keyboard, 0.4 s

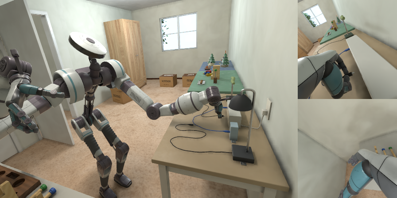R -377 181 491, 87 48 -10, -32 41 -85, 119, tips 21 -14 152, 30 130 154, 6 130 155. L 456 575 1017, 15 99 -5, -31 0 -95, 0, tips 24 -43 132, 27 -68 135, 9 -56 79. Base. Camera 609, -4 35 94, 99 11 0

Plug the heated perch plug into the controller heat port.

L> d4 s1 thumb -1 10 6 index -3 -9 6 middle 0 -1 -1
